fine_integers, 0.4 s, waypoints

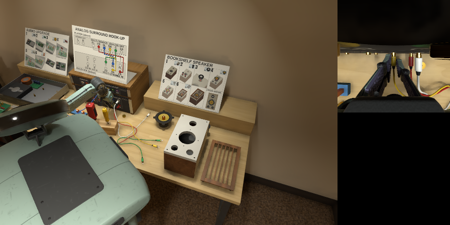R 665 -479 875, 17 -29 -94, -87 -49 0, 13. Base. Camera -506 -9 1921, 56 -47 -68, -64 -76 1
66545,-47856,87489,25400,-14783,4386,1327,0,0,0

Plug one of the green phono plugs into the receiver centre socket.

66565,-47833,87480,25401,-14787,4384,2249,-13,14,1
